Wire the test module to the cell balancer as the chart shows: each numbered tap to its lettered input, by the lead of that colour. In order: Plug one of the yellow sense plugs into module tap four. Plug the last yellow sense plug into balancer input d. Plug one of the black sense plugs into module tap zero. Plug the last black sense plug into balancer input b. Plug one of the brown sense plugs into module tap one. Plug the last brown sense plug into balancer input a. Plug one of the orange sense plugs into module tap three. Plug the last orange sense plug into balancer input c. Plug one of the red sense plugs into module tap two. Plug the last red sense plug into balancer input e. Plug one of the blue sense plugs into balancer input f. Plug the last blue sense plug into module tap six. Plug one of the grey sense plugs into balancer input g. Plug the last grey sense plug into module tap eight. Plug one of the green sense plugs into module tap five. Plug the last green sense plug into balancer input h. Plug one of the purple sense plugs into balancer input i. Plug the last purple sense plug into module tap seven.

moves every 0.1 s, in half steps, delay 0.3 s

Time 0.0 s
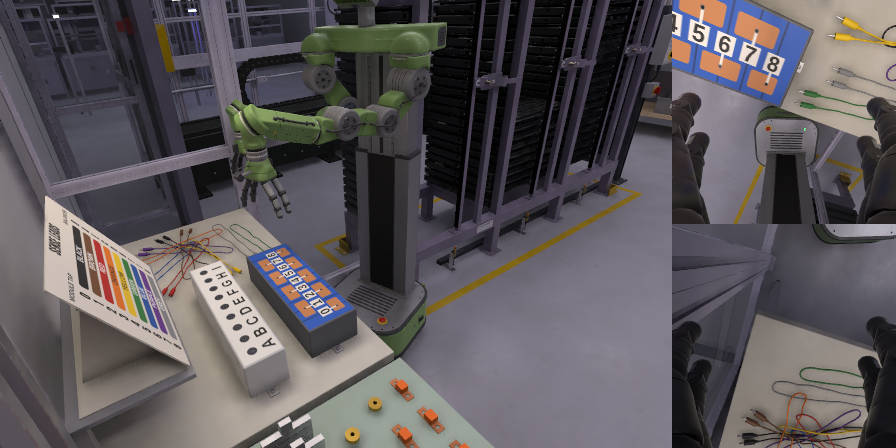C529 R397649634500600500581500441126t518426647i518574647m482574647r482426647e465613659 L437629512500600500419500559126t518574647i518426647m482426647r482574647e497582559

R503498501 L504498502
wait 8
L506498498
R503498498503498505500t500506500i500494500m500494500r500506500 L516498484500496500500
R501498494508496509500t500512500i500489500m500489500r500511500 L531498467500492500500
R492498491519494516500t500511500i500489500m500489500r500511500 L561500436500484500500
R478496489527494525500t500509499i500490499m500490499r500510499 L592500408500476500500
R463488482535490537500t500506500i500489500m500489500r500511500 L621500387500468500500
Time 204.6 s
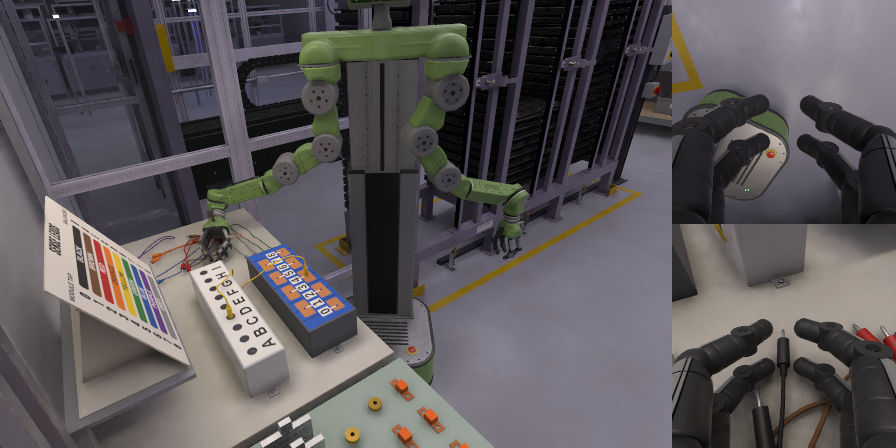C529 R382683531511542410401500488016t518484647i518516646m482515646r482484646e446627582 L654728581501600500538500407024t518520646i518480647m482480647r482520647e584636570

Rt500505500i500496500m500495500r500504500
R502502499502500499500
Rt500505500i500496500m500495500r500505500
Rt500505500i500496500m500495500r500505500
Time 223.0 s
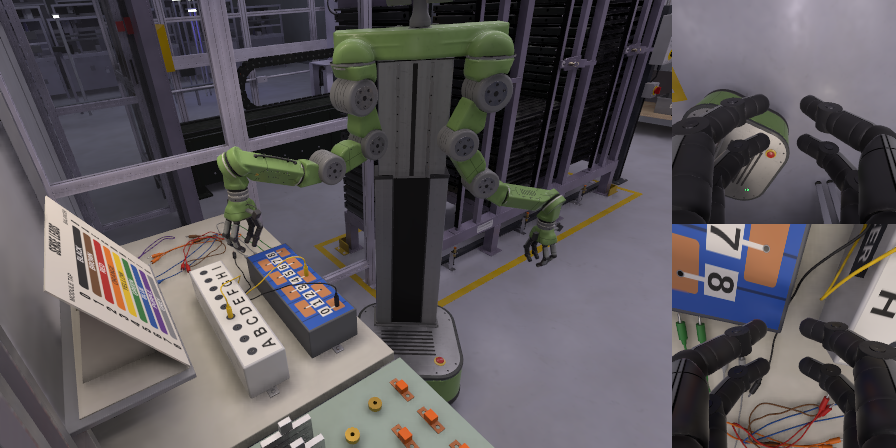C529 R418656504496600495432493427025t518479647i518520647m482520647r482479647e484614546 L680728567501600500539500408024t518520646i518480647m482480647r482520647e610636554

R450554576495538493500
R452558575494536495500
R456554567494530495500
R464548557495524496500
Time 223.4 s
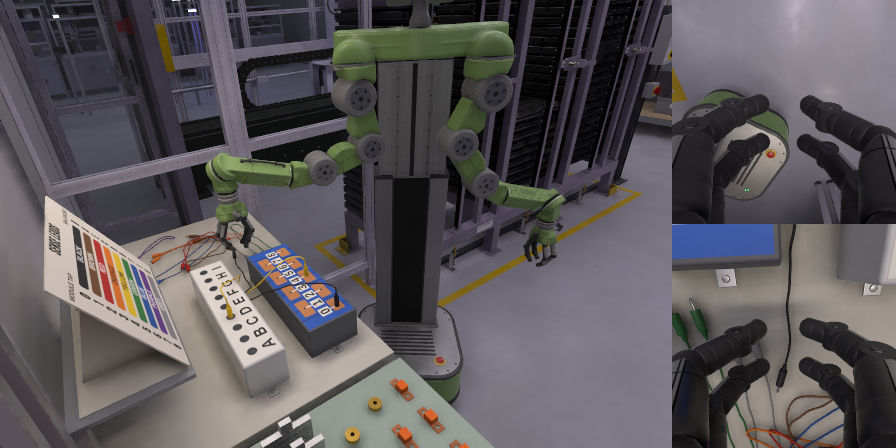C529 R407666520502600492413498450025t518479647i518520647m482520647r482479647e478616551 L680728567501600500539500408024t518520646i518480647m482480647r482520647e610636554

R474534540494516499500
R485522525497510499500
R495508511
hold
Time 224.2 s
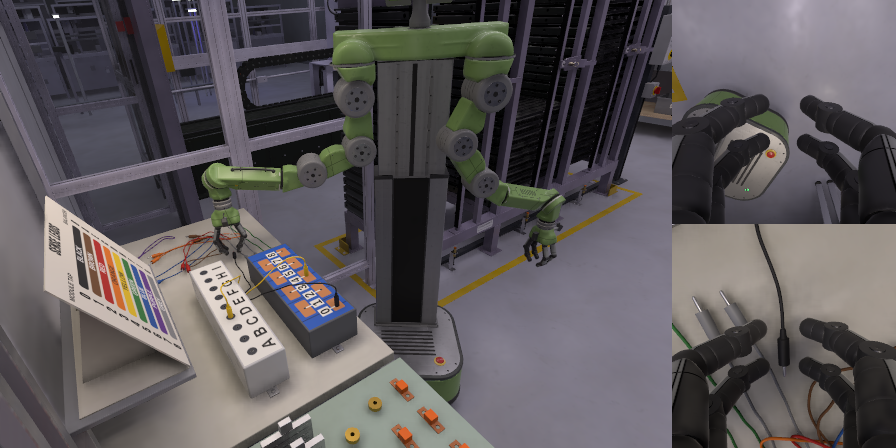C529 R397679535505599486404500471025t518479647i518520647m482520647r482479647e470620556 L680728567501600500539500408024t518520646i518480647m482480647r482520647e610636554

R502530499
R504534499
R503526501
R501516502
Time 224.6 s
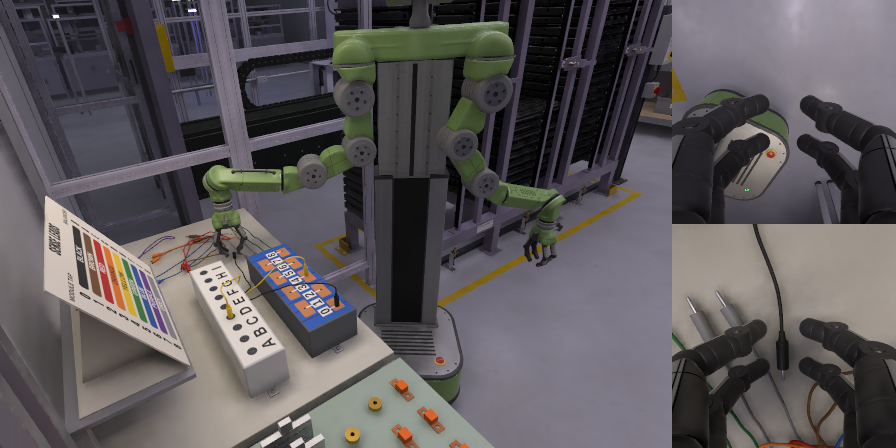C529 R397682535504599486404499471025t518479647i518520647m482520647r482479647e471620556 L680728567501600500539500408024t518520646i518480647m482480647r482520647e610636554

R500506500
hold
hold
Rt500503500i500497500m500497500r500502500
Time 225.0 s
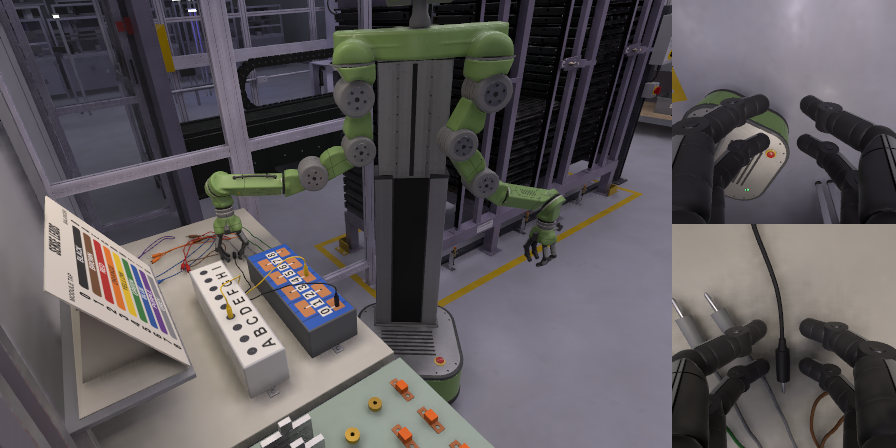C529 R397686535504599486404499471025t518479647i518520647m482520647r482479646e471622556 L680728567501600500539500408024t518520646i518480647m482480647r482520647e610636554

Rt500505500i500494500m500495500r500505500
Rt500505500
Rt500505500i500494500m500495500
Rt500505500i500494500m500495500r500504500
R503504501t500505500i500494500m500495500r500504500
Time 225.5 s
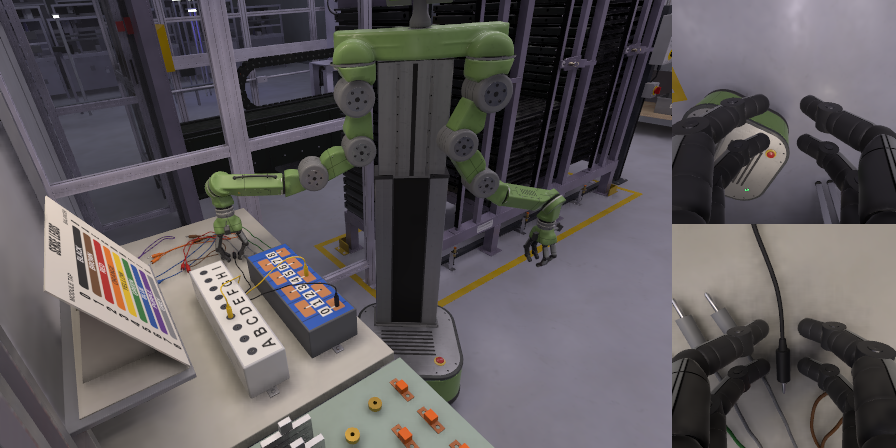C529 R397686535503599486404499471020t518482647i518518647m482518647r482480646e471622556 L680728567501600500539500408024t518520646i518480647m482480647r482520647e610636555

Rt500505500i500494499m500495500r500504500
Rt500505500i500494499m500495500r500504500
Rt500505500i500495500m500501500r500499500
Rt500501500i500499500m500498500r500501500
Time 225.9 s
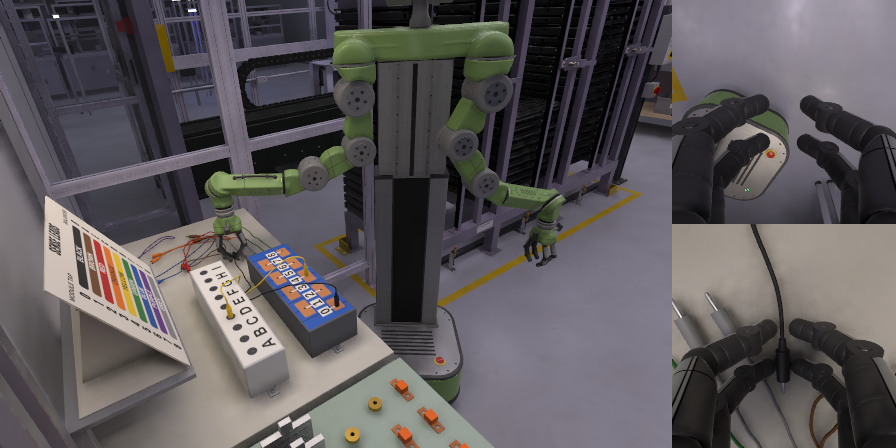C529 R397686535503599486404499471005t518489647i518510647m482513646r482486646e471623556 L680728567501600500539500408024t518520646i518480647m482480647r482520647e610636554

Rt500503498i500495497m500493497r500506498
Rt500508496i500489494m500487495r500512496
Rt500511495i500485493m500483493r500517494
Rr500516494
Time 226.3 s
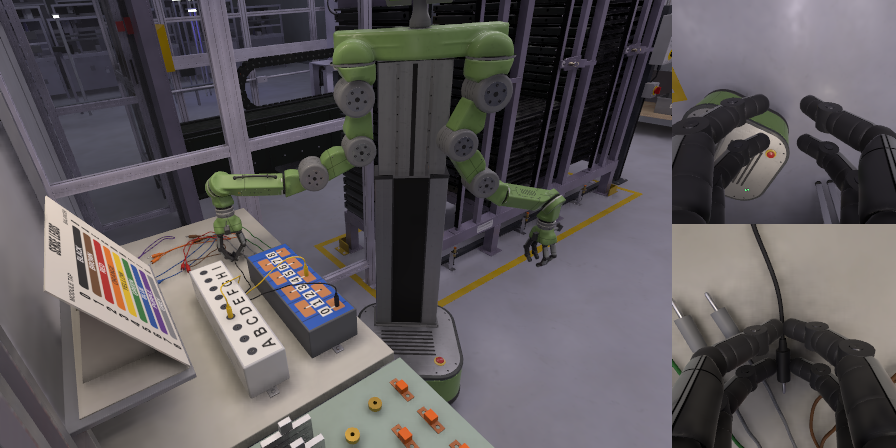C529 R397686535503599486404499471000t518493647i518507647m482512647r482486646e471623556 L680728567501600500539500408024t518520646i518480647m482480647r482520647e610636554

Rt500509496
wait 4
R503496501
R503488501
R500476500
R500470500
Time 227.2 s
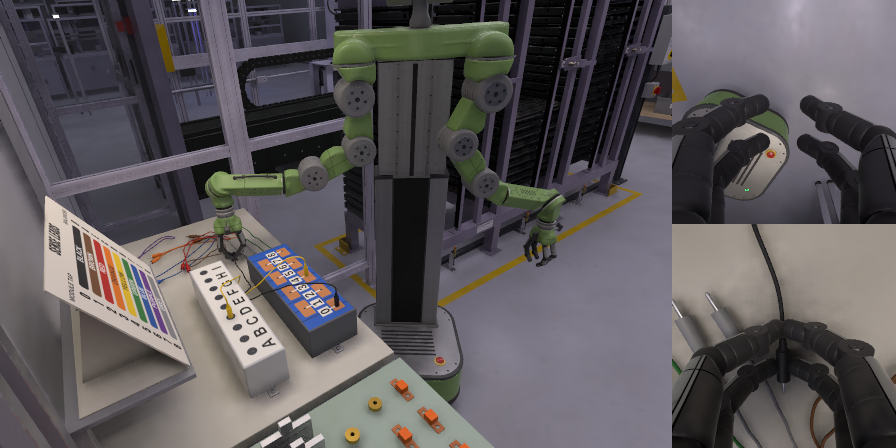C529 R397686535503599486404499471000t518494646i518505646m482510646r482488646e471623556 L680728567501600500539500408024t518520646i518480647m482480647r482520647e610636554

R501478502
Rt500506497i500490496m500488496r500511496
Rt500501499i500497499m500495498r500505498
R500498500i500498499
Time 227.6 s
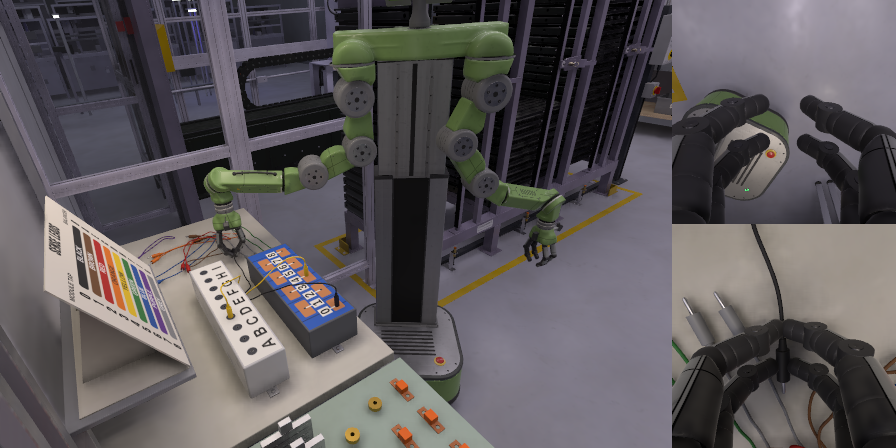C529 R397682535503599486404499471000t518494646i518505646m482510646r482487646e471621556 L680728567501600500539500408024t518520646i518480647m482480647r482520647e610636554

hold
Rm500494498r500506498
hold
hold
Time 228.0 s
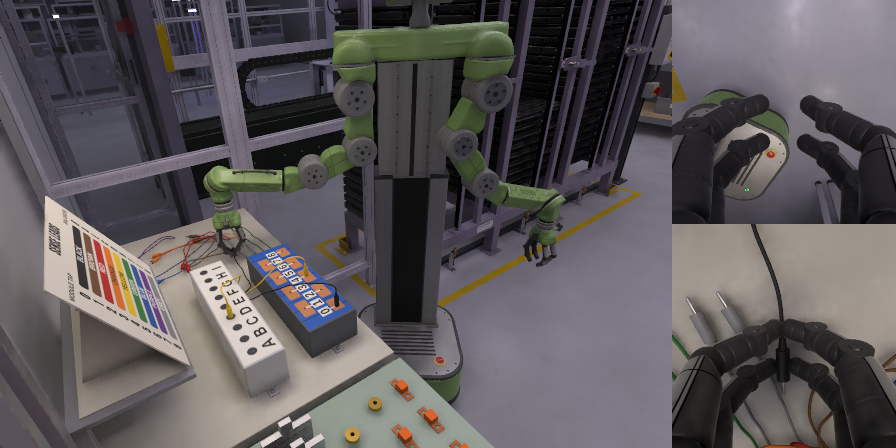C529 R397681535504599486404499471000t518493646i518506646m482511647r482487647e471621556 L680728567501600500539500408024t518520646i518480647m482480647r482520647e610636554

R499498498500494500500
R495498493500486500500
R492500488500472500500
R491500484500458500500
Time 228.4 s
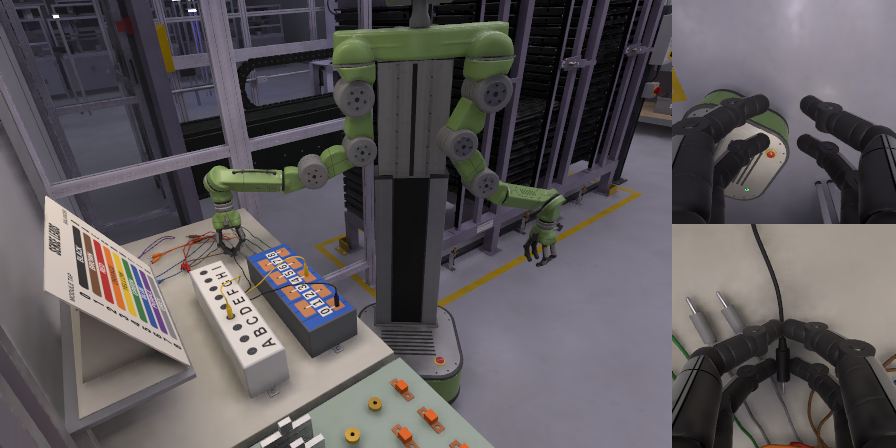C529 R397681535504599486405499470000t518493646i518506646m482511647r482487647e471621556 L680728567501600500539500408024t518520646i518480647m482480647r482520647e610636554

R489500481500446500500
R486498480500440500500
R488498479500438500500
R489498481500438500500
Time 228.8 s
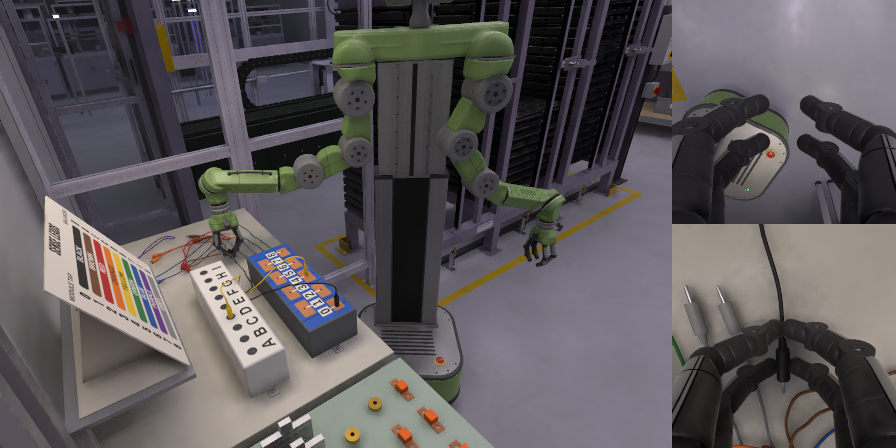C529 R396681532507599487414499449000t518493646i518506646m482511647r482487647e468620555 L680728567501600500539500408024t518520646i518480647m482480647r482520647e610636555

R489498484500436500500
R489498484500436500500
R490500485500438500500
R489500488500438500500
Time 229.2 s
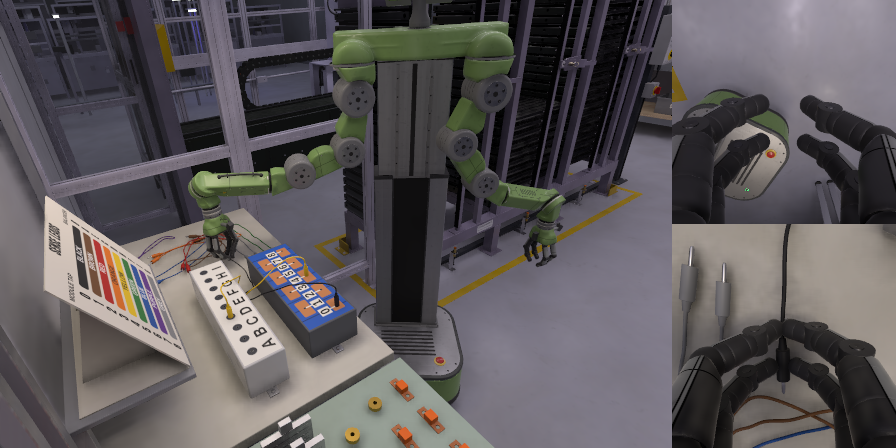C529 R393682528513599491445500416000t518493646i518506646m482511647r482487647e461618552 L680728567501600500539500408024t518520646i518480647m482480647r482520647e610636555

R489500488501436502500
R489502488501436502500
R489502488500436500500
R489502491500438500500
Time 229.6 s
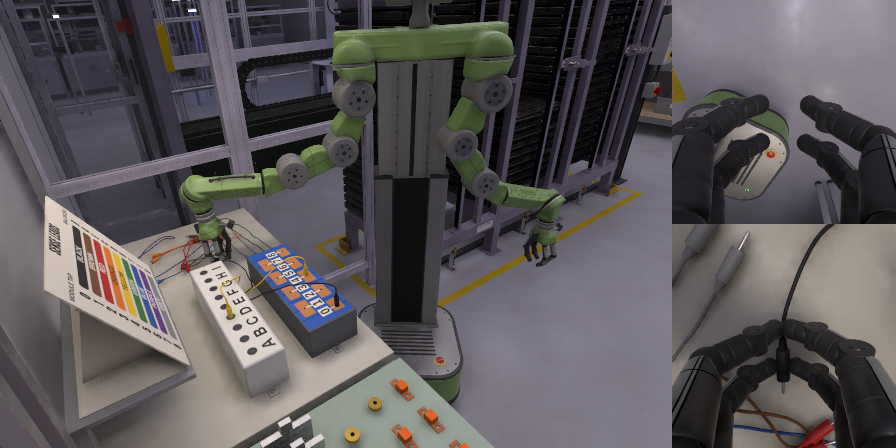C529 R390682525516599498488500401000t518493646i518506646m482511647r482487647e455616548 L680728567501600500539500408024t518520646i518480647m482480647r482520647e610636555

R491504494498438501500i500497498
R493506497498438501500
R494506499501442502500
R497506502501450502500
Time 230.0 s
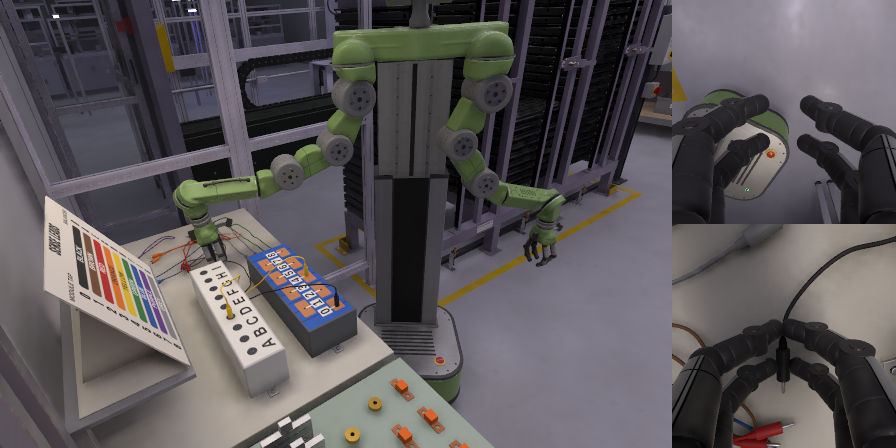C529 R388683523515599505533500406000t518493646i518506646m482511647r482487647e452615544 L680728567501600500539500408024t518520646i518480647m482480647r482520647e610636555

R499510503500464500500
R499512503498480501500
hold
R501502502501498502500
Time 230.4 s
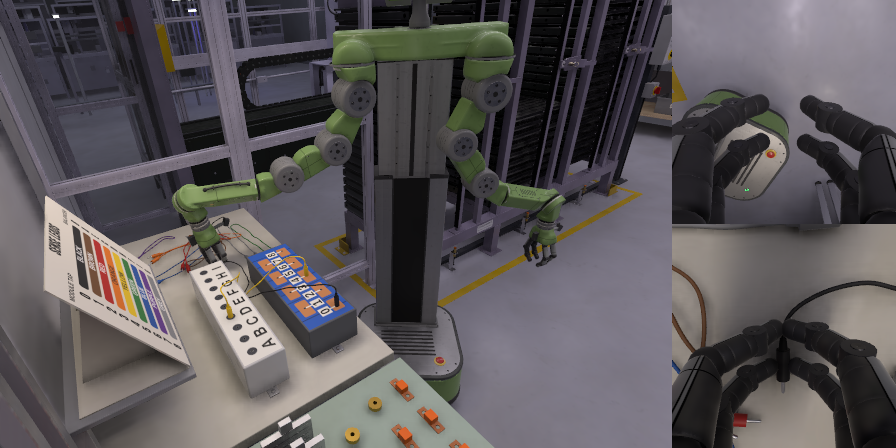C529 R386685523511599510567500426000t518493646i518506646m482511647r482487647e452616542 L680728567501600500539500408024t518520646i518480647m482480647r482520647e610636555

hold
R503500501500500500500
hold
Rt500499500i500501500m500498499r500503499
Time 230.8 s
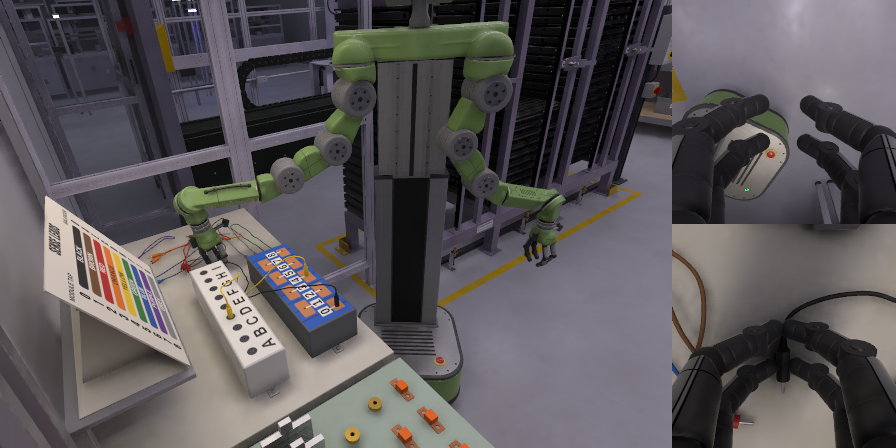C529 R386686523510599511571501430000t518493646i518506646m482511647r482487647e452617542 L680728567501600500539500408024t518520646i518480647m482480647r482520647e610636554

Rt500491501i500509501m500505500r500497500
Rt500487501i500514501m500509500r500493500
Rt500489500m500510500r500493500
R501498502m500509500r500494500
Rm500507500r500495500
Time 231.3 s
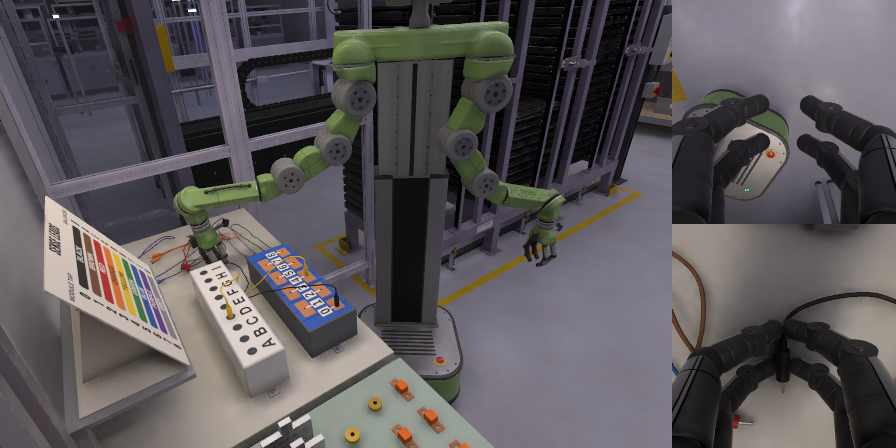C529 R386686523510599511571500430007t518488647i518510646m482512647r482485647e452618542 L680728567501600500539500408024t518520646i518480647m482480647r482520647e610636554

Rm500505500
Rm500501500r500500501
Rm500498500r500501500
Rt500502500i500497500m500498500r500502500
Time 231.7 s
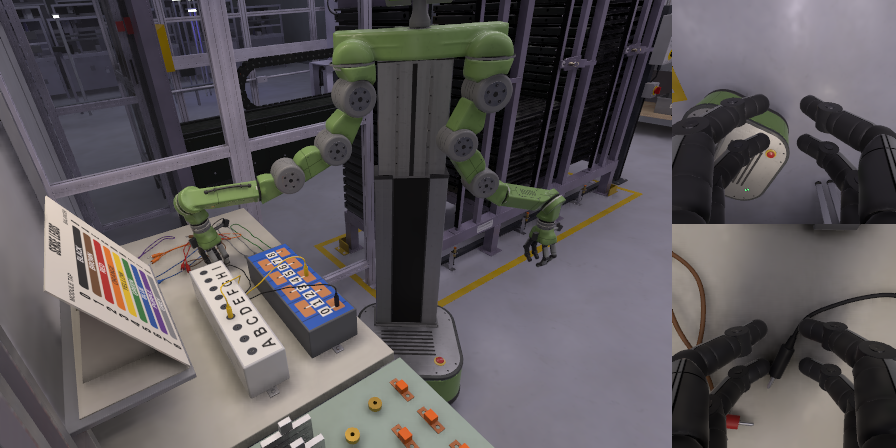C529 R386686523510599511571500430024t518480646i518520647m482521646r482479646e452618542 L680728567501600500539500408024t518520646i518480647m482480647r482520647e610636554

R502494499498506501500t500504500i500496500m500496500r500506500
R503488498499514503500t500504500i500496500m500496500r500505500e504508502 Le500498500
R506482498496528505500m500496500r500504500
R510480500495540506500i500497499m500498500r500503499
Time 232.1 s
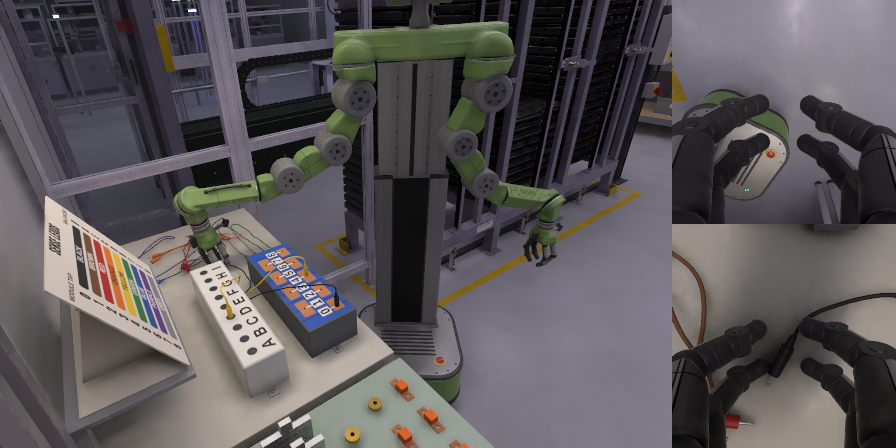C529 R386686524510599511571500430024t518480646i518520647m482521646r482478647e452617542 L680728567501600500539500408024t518520646i518480647m482480647r482520647e610636554

R511476502494552509500t500505498i500492497m500494498r500508497
R513472501494560509500t500501500i500498500m500499500r500502500
R512472499496564505500t500499501i500502501r500498501
R508472497498564501500m500501501
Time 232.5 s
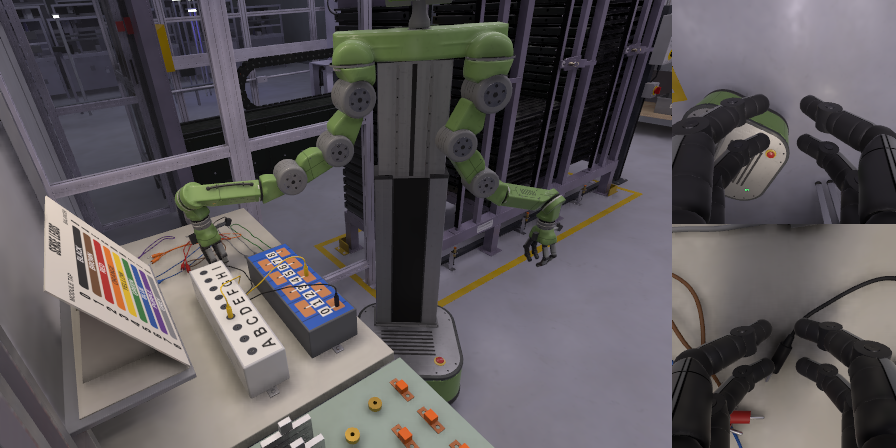C529 R387683523508599506553501415015t518484646i518515646m482517646r482484646e456620545 L680728567501600500539500408024t518520646i518480647m482480647r482520647e610636555

R507472495501564497500
R507472495499564496500r500499500
R503472498499566496500
R503472498500564493500
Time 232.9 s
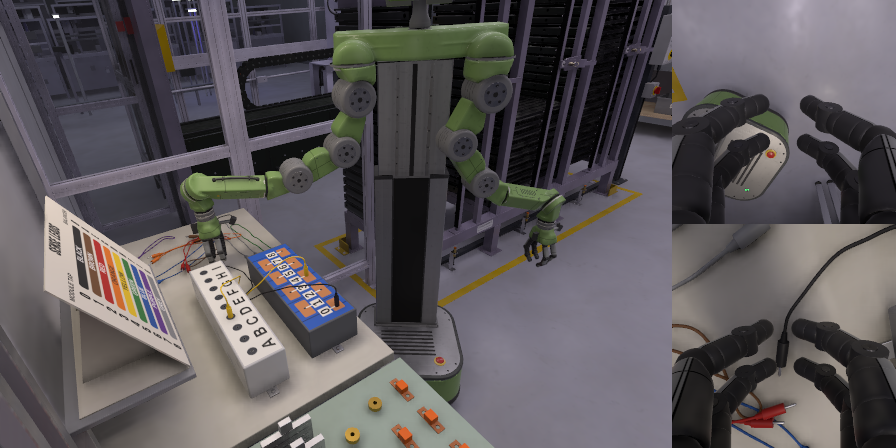C529 R389678522506600501516500401014t518484647i518515646m482516646r482485646e458619546 L680728567501600500539500408024t518520646i518480647m482480647r482520647e610636555

R501472497497564492500e488476504
R499472498496564491500e490480507
R497472499494564492500 Le497502499
R497472499492564491500
